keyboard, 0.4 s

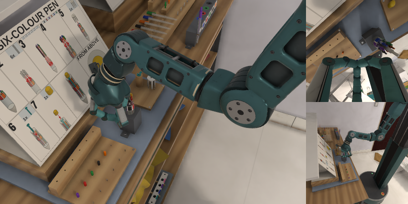R -95 638 538, 8 100 -1, 100 -8 2, 2, tips 0 -8 136, 8 5 137, -9 5 137. Base. Camera 760, 0 73 69, 100 0 0

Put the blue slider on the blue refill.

> d12 r31 w16 e15 l2 x2
